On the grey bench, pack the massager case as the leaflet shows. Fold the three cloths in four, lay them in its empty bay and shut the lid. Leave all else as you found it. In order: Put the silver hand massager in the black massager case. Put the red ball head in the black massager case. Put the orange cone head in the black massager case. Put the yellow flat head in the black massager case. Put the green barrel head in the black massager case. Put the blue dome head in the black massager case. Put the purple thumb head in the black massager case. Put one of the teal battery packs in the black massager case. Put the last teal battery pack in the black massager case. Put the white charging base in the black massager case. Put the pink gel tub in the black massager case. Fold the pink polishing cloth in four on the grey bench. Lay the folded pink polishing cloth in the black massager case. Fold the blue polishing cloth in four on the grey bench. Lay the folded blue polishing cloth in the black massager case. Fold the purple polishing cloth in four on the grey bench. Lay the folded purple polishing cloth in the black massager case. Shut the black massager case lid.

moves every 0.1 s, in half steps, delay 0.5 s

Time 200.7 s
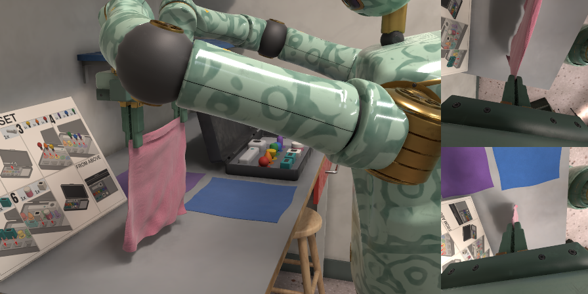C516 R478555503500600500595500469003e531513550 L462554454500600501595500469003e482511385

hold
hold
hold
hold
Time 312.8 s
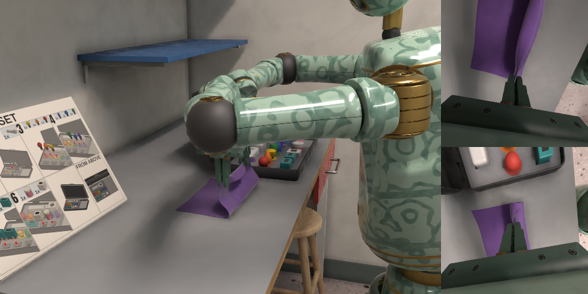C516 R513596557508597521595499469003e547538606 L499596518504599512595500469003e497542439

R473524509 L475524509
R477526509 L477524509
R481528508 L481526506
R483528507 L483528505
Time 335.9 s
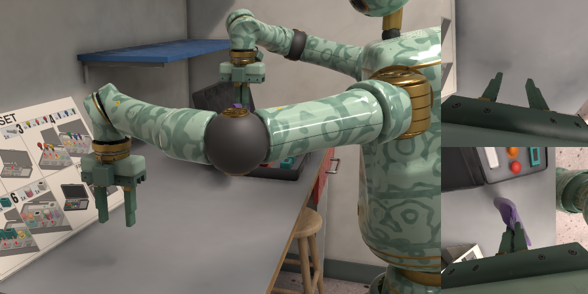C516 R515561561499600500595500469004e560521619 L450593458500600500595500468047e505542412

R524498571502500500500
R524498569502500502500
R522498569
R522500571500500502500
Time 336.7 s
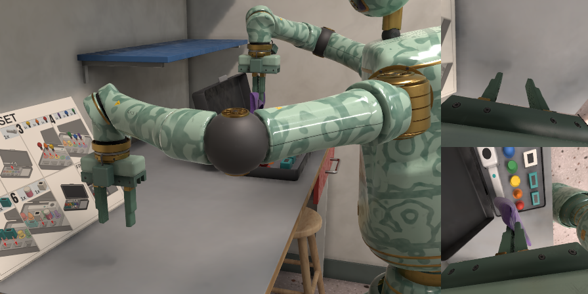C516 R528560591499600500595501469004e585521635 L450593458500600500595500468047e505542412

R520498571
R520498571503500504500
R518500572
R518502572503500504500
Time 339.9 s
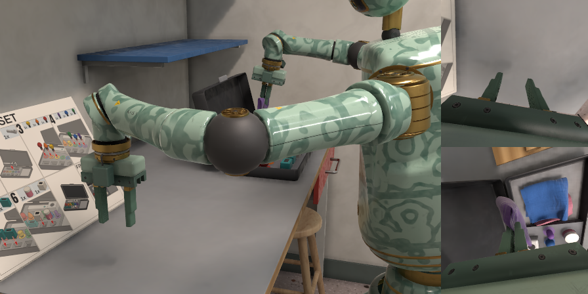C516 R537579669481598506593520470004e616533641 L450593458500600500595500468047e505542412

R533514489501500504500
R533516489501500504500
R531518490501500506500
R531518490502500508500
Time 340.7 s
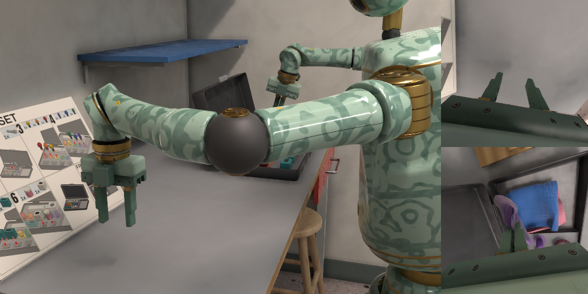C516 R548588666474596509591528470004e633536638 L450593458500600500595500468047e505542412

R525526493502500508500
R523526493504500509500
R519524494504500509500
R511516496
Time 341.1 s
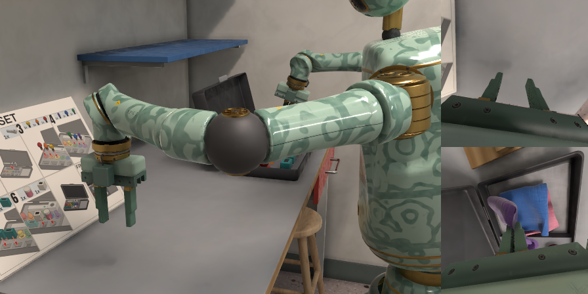C516 R554593664469594510590533471004e642537636 L450593458500600500595500468047e505542412

hold
hold
hold
hold
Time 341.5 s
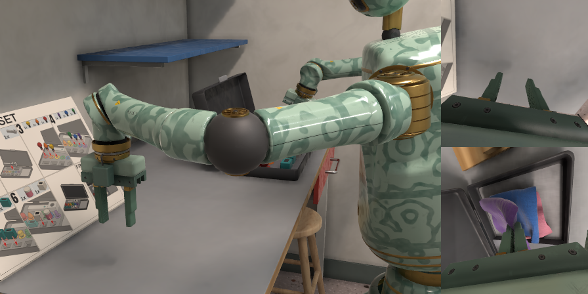C516 R559599662463592513587539471004e649538632 L450593458500600500595500468047e505542412

R505500497499500494511
R509502496496500489523
R511502496494500479500
R515500495490500469506
R518498490489500467500
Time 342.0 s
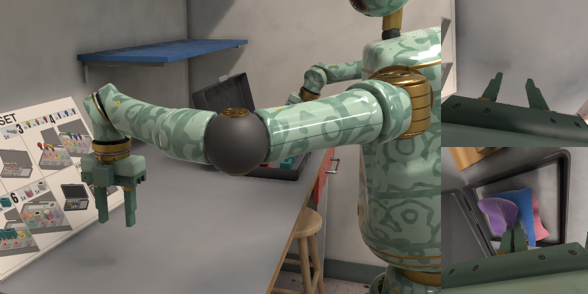C516 R560600662462591513587540471004e649538632 L450593458500600500595500468047e505542412

R520496488490500471500
R522498487493500475500
R520498490494500479500
R516498491495500485500
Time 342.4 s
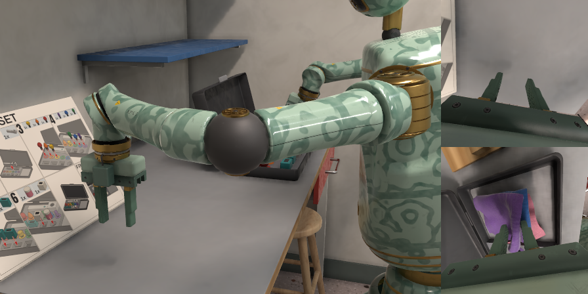C516 R562601661473596509591529470033e644537635 L450593458500600500595500469047e505542412

R513494493496500489497
R507484496
R502472500500500498503
R490460500
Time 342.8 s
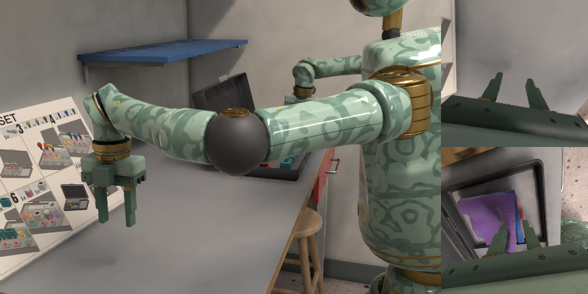C516 R566601659493600503595507469033e639536637 L450593458500600500595500468047e505542412

R482456500
R486472501
hold
hold
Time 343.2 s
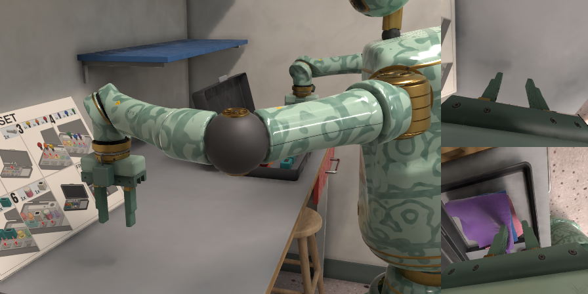C516 R568598657500600500595500469030e638536637 L450593458500600500595500468047e505542412

hold
hold
hold
R483504497
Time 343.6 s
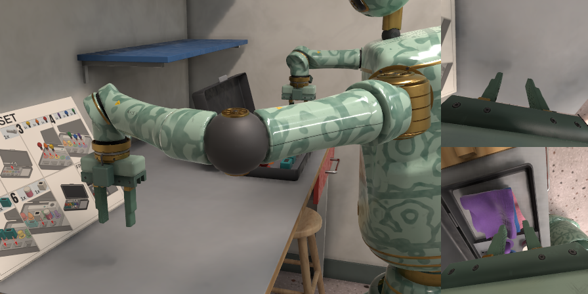C516 R566591658500600500595500469033e636536638 L450593458500600500595500468047e505542412

R464510495
R458516494
R464518495
R469522498
R471526500
R476532501
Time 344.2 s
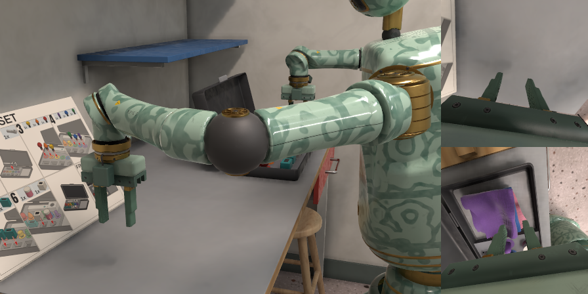C516 R563592657500600500595500469033e632536639 L450593458500600500595500469047e505541412

R482536502
R490538502e486500503
R496536501
R496520509
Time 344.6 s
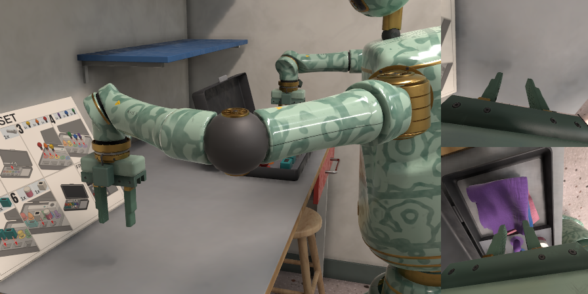C516 R555597657500600500595500469033e625537640 L450593458500600500595500468047e505541412

R493506514
R489500516
R489498518
R491498518
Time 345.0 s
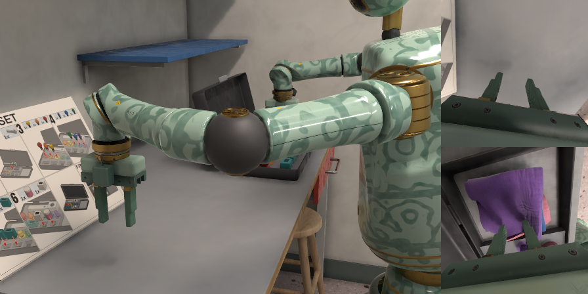C516 R552605657500600500595500469033e621538641 L450593458500600500595500468047e505541412

R491496516
R494486509
R498470502500500500503
R505446495
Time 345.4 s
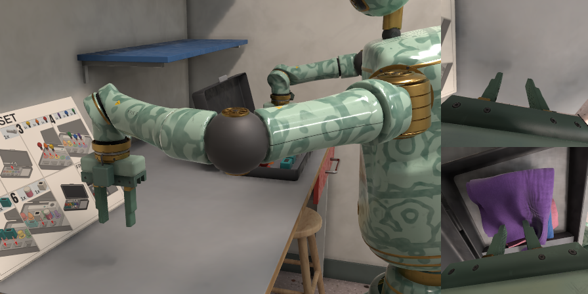C516 R550607660500600500595500469033e618538641 L450593458500600500595500468047e505541412

R506432491
R505452493
hold
L500500500
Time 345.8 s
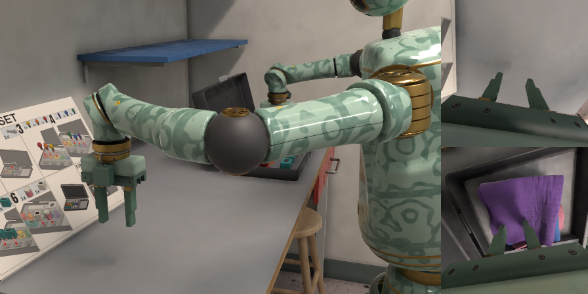C516 R548605663500600500595500469033e616538641 L450593458500600500595500468047e505541412

hold
hold
hold
R497472495498514502505
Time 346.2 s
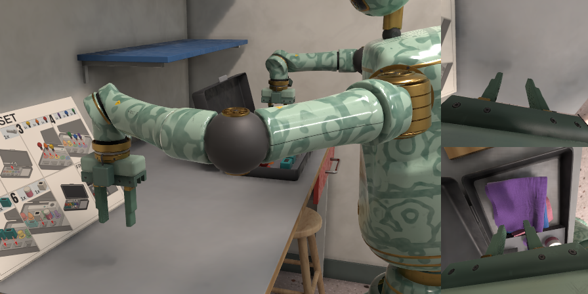C516 R549594662500600500595500469036e618536641 L450593458500600500595500469047e505541412

R493444487496530503510
R495436483496536503500
R493440483496536503505
R491442484496536503500
R490444482496534503506
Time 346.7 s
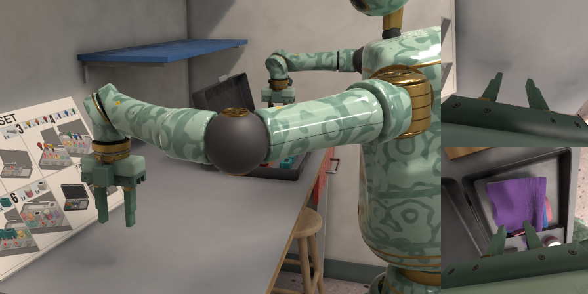C516 R549594661500600500595500467036e618536641 L450593458500600500595500468047e505541412

R488448480496534503500
R484452481497534505506
R480454480497534505500
R477456478495534505507
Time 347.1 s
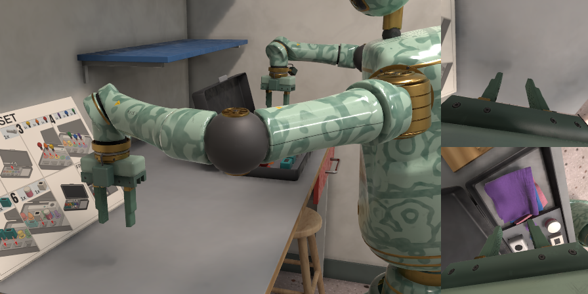C516 R547580658497600497583501444051e618534641 L450593458500600500595500468047e505541412

R473456479495536507500
R472458481497534507506
R470460482497534505500e482482500
R467462480497534505506
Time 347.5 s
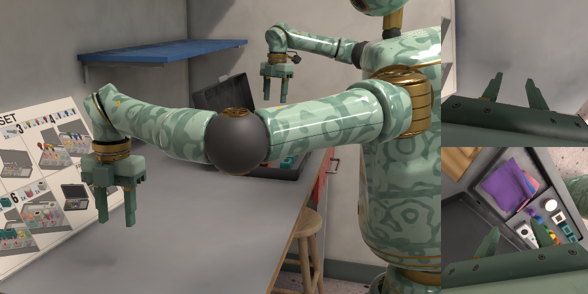C516 R544569654493600496565501424063e616532641 L450593458500600500595500468047e505541412

R466460482497534507500
R466464484497534507506
R462462485499536506500
R463464487501532506500
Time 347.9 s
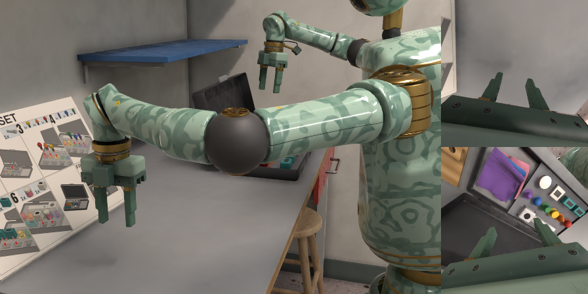C516 R538560650488599495542501409076e611529641 L450593458500600500595500468047e505541412

R476476491501520504500
hold
hold
hold
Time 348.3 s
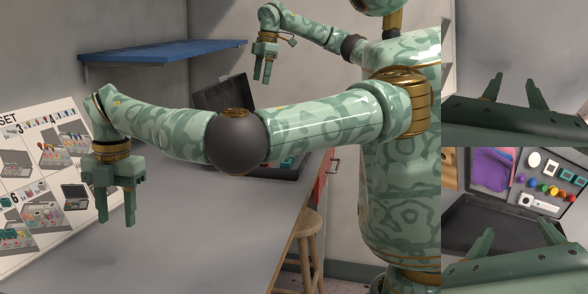C516 R530552646483598497517500401088e605526640 L450593458500600500595500469047e505541412

R477484496501514504506
R454470493499528506512
R442472495499534506500
R437482502501534506500
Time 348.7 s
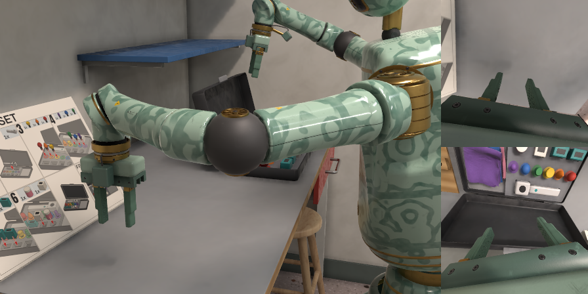C516 R526548644481598500504501400088e602525640 L450593458500600500595500468047e505541412

R429496512501530506500
R426506517503526505500
R451508512503516504500
hold
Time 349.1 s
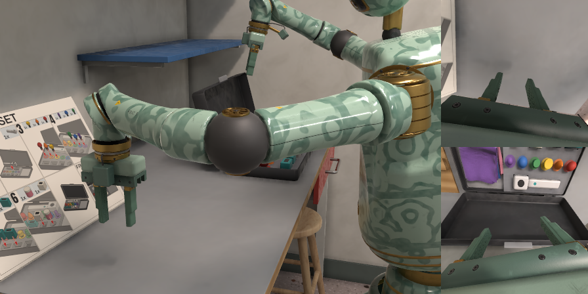C516 R519544643478598502490500400100e594522638 L450593458500600500595500469047e505541412

hold
hold
R494512501500498500497
R486526503
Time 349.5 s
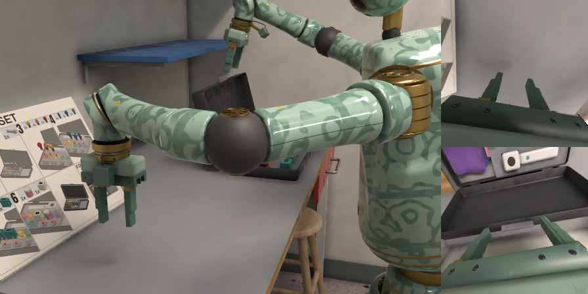C516 R504544646476597508469500405100e582521634 L450593458500600500595500468047e505542412

R486532501500500500494
R490530500
R496516501
R500504500
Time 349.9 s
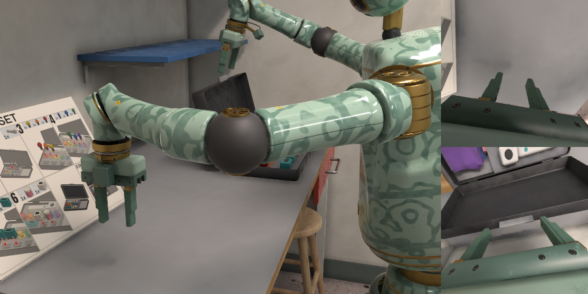C516 R503544646476597508469500405099e582522634 L450593458500600500595500468047e505541412

hold
R500498500500500502489
hold
R502500500500500500497
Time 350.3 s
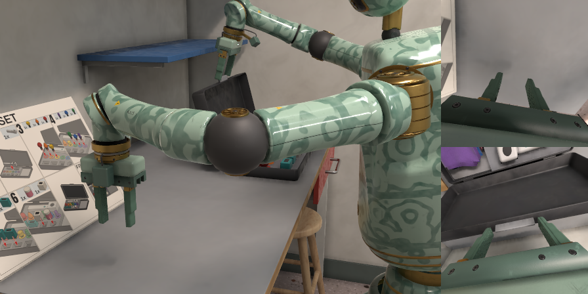C516 R500551647476597508469500405091e580525634 L450593458500600500595500468047e505542412

hold
R502500500500500500490
R502500500500500500490
R502500500500500500490
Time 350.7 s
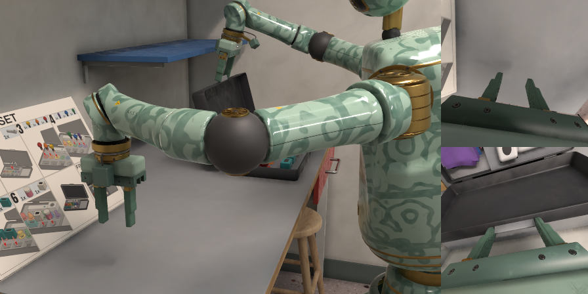C516 R500551647475597508469500405080e580525634 L450593458500600500595500468047e505541412

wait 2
R509498496
R517494495500500498500
R527492491
R535490489
R544490485499500496500
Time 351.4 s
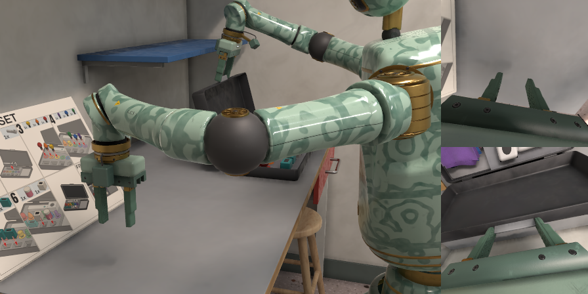C516 R500551647475597508469500405080e580525634 L450593458500600500595500468047e505542412

R551490482
R555494481499498496500
R555496481499496494500
R553498481499496494500
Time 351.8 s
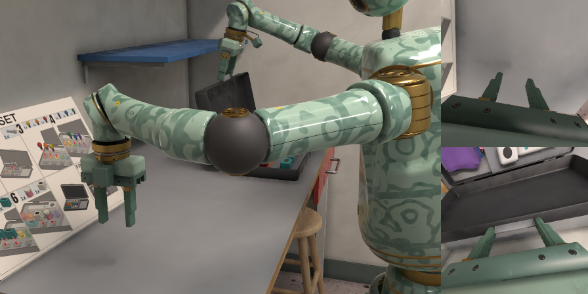C516 R504550646476597508468500405080e585525636 L450593458500600500595500468047e505542412

R553502481
R555504481499496496500
R555506481499496494500
R553510481
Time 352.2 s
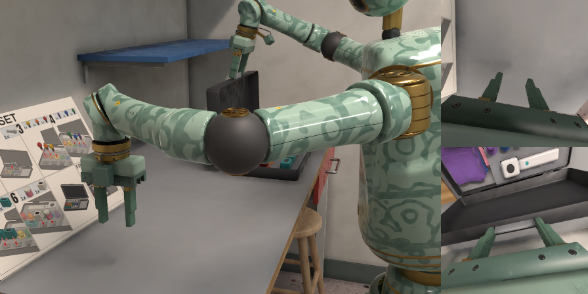C516 R515548642477597508467500406080e594525639 L450593458500600500595500468047e505541412

R551512482501498496500
R551516482499500494500
R549518482
R549520482499500496500
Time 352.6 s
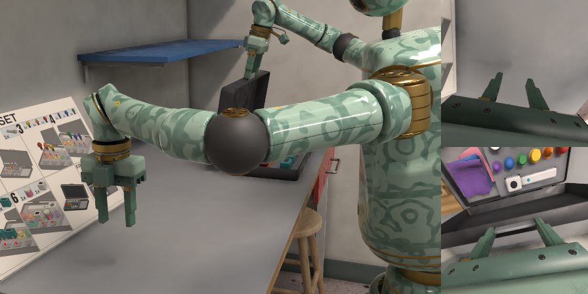C516 R526549638479598506467499405080e604527640 L450593458500600500595500468047e505542412

R549522482499500496500
R547524482499500496500
R546528483499500494500
R546530483
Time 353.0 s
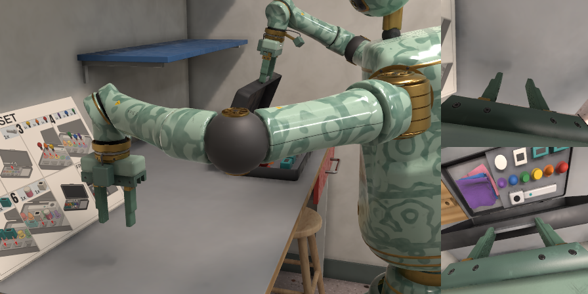C516 R538552635481598506468500405080e614529641 L450593458500600500595500468047e505541412

R540528484499500496500
R524516489
hold
hold
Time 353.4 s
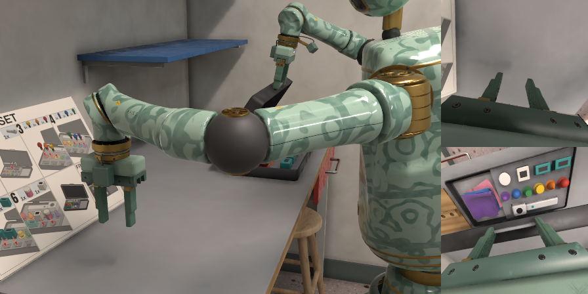C516 R548557631483598505469500405080e624532640 L450593458500600500595500468047e505541412

hold
R518514490499500496500
R534530485
R538538484499500496500
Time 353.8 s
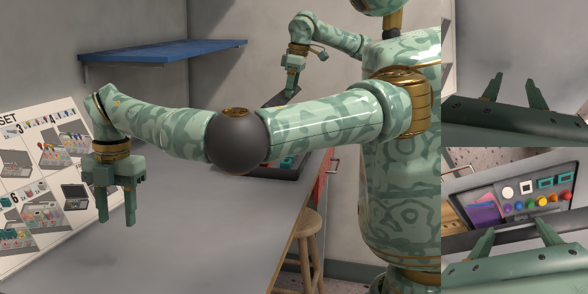C516 R555563629485599505469500405080e630533639 L450593458500600500595500469047e505542412

R538540484499500494500
R536542487
R534544487499500494500
R530544488499500494500
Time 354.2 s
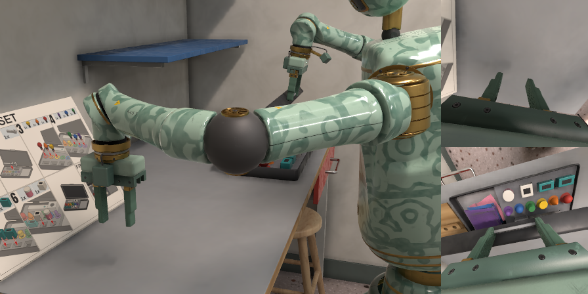C516 R558566628485599505469500405080e634534638 L450593459500600500595500468047e505541412

R528546488499500494500
R524544489499500494500
R520542490
R519540492499500494500
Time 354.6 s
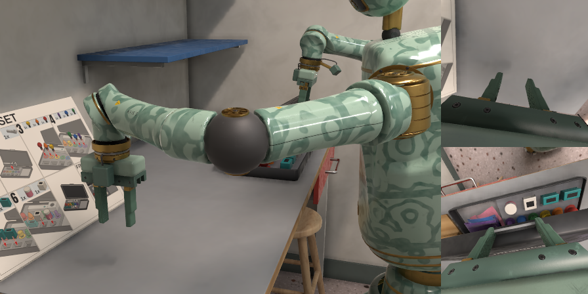C516 R566576625487599504468500405080e643535635 L450593458500600500595500468047e505542412

R517540493
R515540493499500494500
R513534493
R511530494e500508500
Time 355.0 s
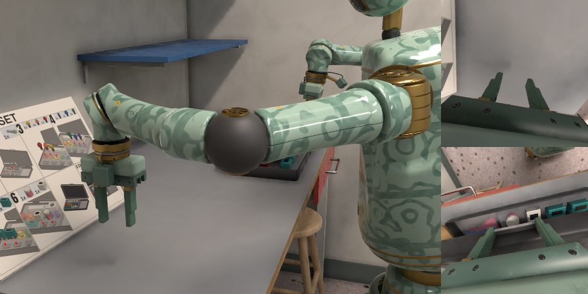C516 R571586624489599503468500405080e648535633 L450593459500600500595500468047e505541412

R509526494499500496500
R507514495
hold
hold
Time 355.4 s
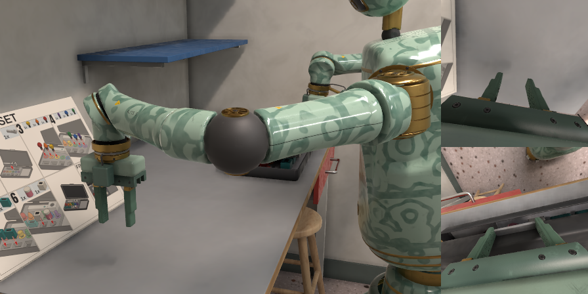C516 R573595623491600503468500405080e650535632 L450593458500600500595500469047e505541412

hold
R505506497499500496500
R505514497499500494500
R505516497
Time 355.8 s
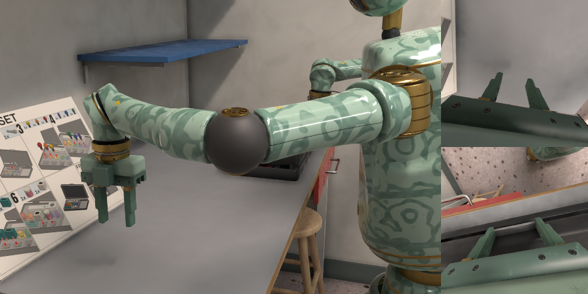C516 R574599623491600503468500405080e650536632 L450593458500600500595500469047e505541412

R505514497
R505514497
R505516497
R504514497
R504512497
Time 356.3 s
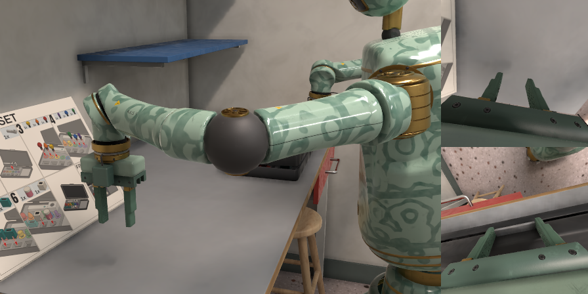C516 R574600623492600503468500405080e649536632 L450593458500600500595500468047e505541412

hold
hold
R504506497
R504502497498500498519
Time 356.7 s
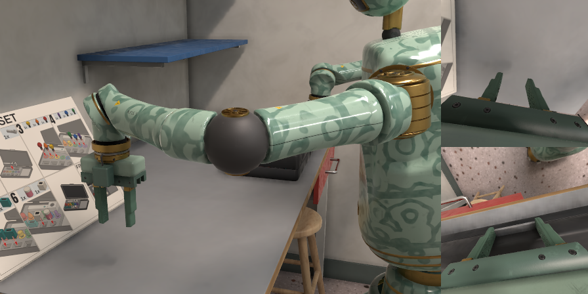C516 R574603623492600503468500405080e649536632 L450593458500600500595500468047e505541412

hold
hold
hold
R500498502
R502492500
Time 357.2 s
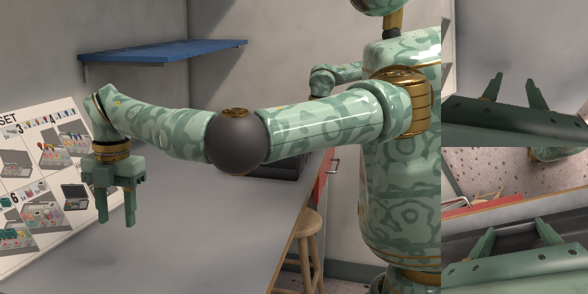C516 R574603623493600503468501405080e649536632 L450593458500600500595500468047e505542412

R506484499500500500505
R506464499
R504442499500500500504
R500428502
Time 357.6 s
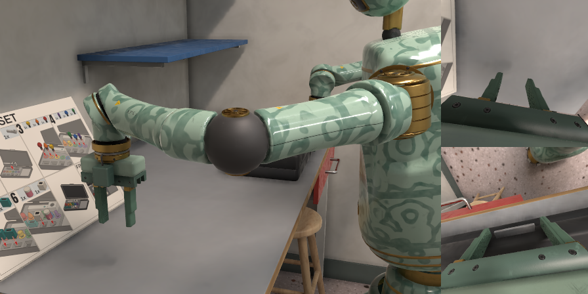C516 R574603622493600502468500405099e649536632 L450593458500600500595500468047e505541412

R498424509500500500504
R493420516e489502506
R490420520
R488430523
